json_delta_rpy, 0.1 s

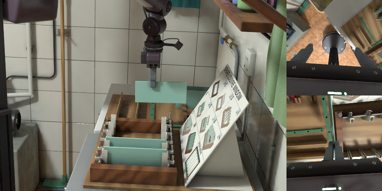R 317 -434 191, 2 -1 -100, -70 -71 0, 4. L 482 36 479, 0 0 -100, 0 -100 0, 110. Base. Camera -783 -1547 669, 65 69 -32, 73 -68 4

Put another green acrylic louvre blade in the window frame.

{"right": {"position": {"x": -23.8, "y": -12.0, "z": -0.2}, "grip": 0.00}}
